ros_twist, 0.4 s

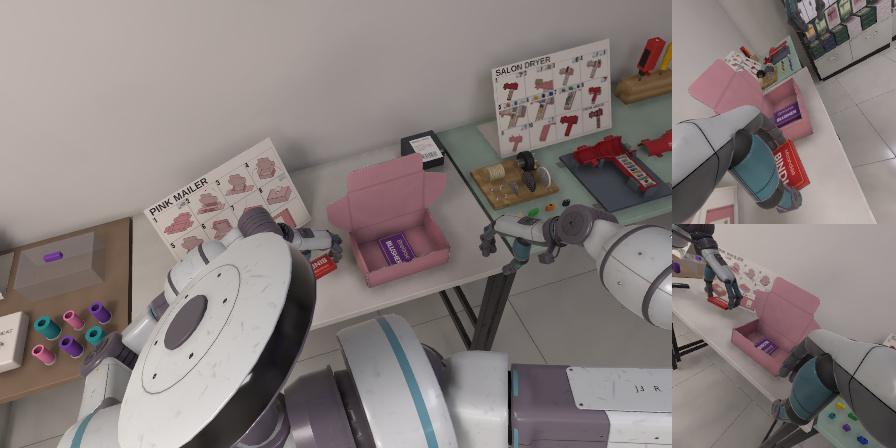R 357 -583 1063, 3 19 -98, 96 26 8, 41, tips 21 27 154, 30 89 155, 5 89 154. L 549 -172 995, 6 3 -100, -24 97 1, 80, tips 22 -8 153, 30 -109 154, 6 -109 155. Base. Camera -191 -111 2029, 63 -11 -77, -29 -95 -11

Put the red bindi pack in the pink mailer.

right_twist: {linear: {x: 0.000, y: 0.000, z: 0.000}, angular: {x: 0.00, y: 0.00, z: 0.00}}
right_gripper: {position: 0.041}
right_thumb: {thumb_x: 0.000, thumb_y: 0.000, thumb_z: 0.000}
right_index: {index_x: 0.000, index_y: 0.000, index_z: 0.000}
right_middle: {middle_x: 0.000, middle_y: 0.000, middle_z: 0.000}
left_twist: {linear: {x: 0.009, y: -0.236, z: -0.008}, angular: {x: 0.00, y: 0.00, z: -0.28}}
left_gripper: {position: 0.066}
left_thumb: {thumb_x: 0.000, thumb_y: 0.000, thumb_z: 0.000}
left_index: {index_x: 0.000, index_y: 0.000, index_z: 0.000}
left_middle: {middle_x: 0.000, middle_y: 0.000, middle_z: 0.000}
cmd_vel: {linear: {x: 0.000, y: 0.000}, angular: {z: 0.000}}
